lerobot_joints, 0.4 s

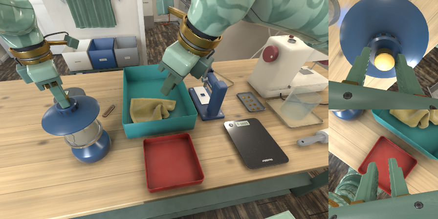R joints 103 42 -72 124 -120 107 7, 401 -101 333, 28 27 -92, 69 -73 0, 18. L joints 136 21 -140 89 155 -77 173, 508 178 266, 0 0 -100, -94 -35 0, 38. Torso joints 395. Base. Head -14 46. Camera 126 -19 553, 67 -17 -72, -25 -97 0
{"right_j1.pos": 103.2, "right_j2.pos": 42.0, "right_j3.pos": -72.5, "right_j4.pos": 124.4, "right_j5.pos": -120.1, "right_j6.pos": 106.5, "right_j7.pos": 7.0, "right_grip.pos": 16, "left_j1.pos": 135.9, "left_j2.pos": 21.0, "left_j3.pos": -140.3, "left_j4.pos": 88.9, "left_j5.pos": 155.2, "left_j6.pos": -77.5, "left_j7.pos": 173.0, "left_grip.pos": 34, "t1.pos": 394.5, "forward.pos": 0.0, "left.pos": 0.0, "turn_left.pos": 0.0, "pan.pos": -14.3, "tilt.pos": 45.9}

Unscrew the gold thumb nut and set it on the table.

{"right_j1.pos": 103.2, "right_j2.pos": 41.8, "right_j3.pos": -72.5, "right_j4.pos": 124.3, "right_j5.pos": -120.2, "right_j6.pos": 106.5, "right_j7.pos": 7.0, "right_grip.pos": 16, "left_j1.pos": 131.3, "left_j2.pos": 25.5, "left_j3.pos": -131.7, "left_j4.pos": 89.0, "left_j5.pos": 149.5, "left_j6.pos": -83.8, "left_j7.pos": 161.3, "left_grip.pos": 34, "t1.pos": 394.4, "forward.pos": 0.0, "left.pos": 0.1, "turn_left.pos": 0.0, "pan.pos": -14.2, "tilt.pos": 45.9}
